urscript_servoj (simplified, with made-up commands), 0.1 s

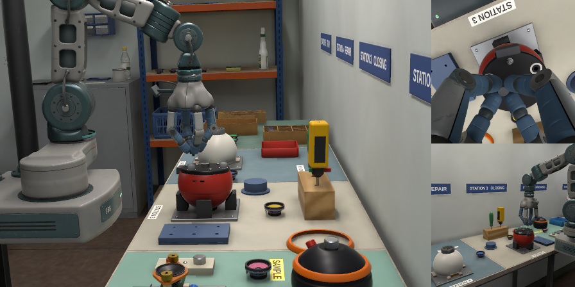R joints -93 83 -3 124 1 59 -15, 333 211 170, 0 -1 -100, 91 41 -1, 12, tips 0 -15 157, 15 0 157, 0 16 157, -16 0 157. Torso joints 576. Base. Camera 505 -1195 467, -8 98 -20, 100 7 -4
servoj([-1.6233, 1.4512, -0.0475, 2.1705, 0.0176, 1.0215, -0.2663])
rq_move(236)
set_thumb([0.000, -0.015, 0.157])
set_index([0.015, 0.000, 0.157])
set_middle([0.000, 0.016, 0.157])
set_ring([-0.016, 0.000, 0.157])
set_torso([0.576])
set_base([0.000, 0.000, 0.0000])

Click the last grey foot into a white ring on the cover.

servoj([-1.6386, 1.3543, 0.0233, 2.1229, 0.0007, 0.9944, -0.1413])
rq_move(255)
set_thumb([0.000, -0.008, 0.154])
set_index([0.004, 0.000, 0.151])
set_middle([0.000, 0.006, 0.152])
set_ring([-0.005, 0.000, 0.151])
set_base([0.000, 0.000, 0.0003])
